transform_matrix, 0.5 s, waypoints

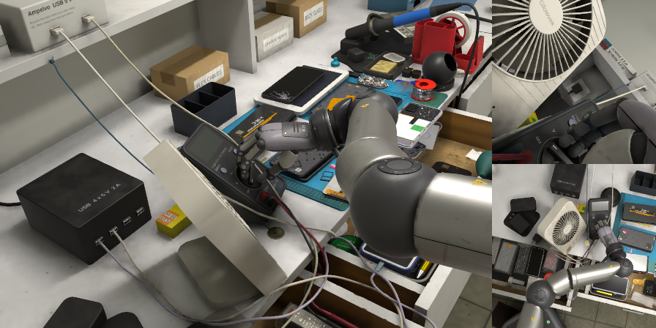R 367 -662 70, 52 -20 -83, 84 -6 54, 16, tips 13 25 105, 18 53 106, 3 54 105, -10 54 102. Camera 429 -8 547, -6 -82 -57, -99 13 -7
matrix: 0.154 0.841 0.519 0.367 0.978 -0.056 -0.200 -0.662 -0.139 0.539 -0.831 0.070; gripper: 0.016; thumb: 0.013 0.025 0.105; index: 0.018 0.053 0.106; middle: 0.003 0.054 0.105; ring: -0.010 0.054 0.102

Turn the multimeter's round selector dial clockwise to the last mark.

matrix: 0.317 0.784 0.534 0.369 0.948 -0.248 -0.198 -0.662 -0.022 0.569 -0.822 0.070; gripper: 0.000; thumb: 0.013 0.034 0.105; index: 0.018 0.044 0.106; middle: 0.003 0.049 0.105; ring: -0.011 0.048 0.102
